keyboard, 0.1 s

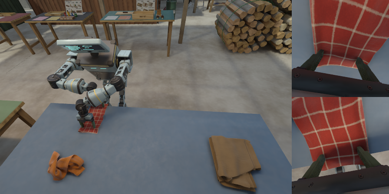R -475 922 791, -1 99 -12, -100 0 10, 89. L -498 919 574, 1 97 -26, 99 -4 -10, 89. Base. Camera 1736, -3 72 69, 100 4 0

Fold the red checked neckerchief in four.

-
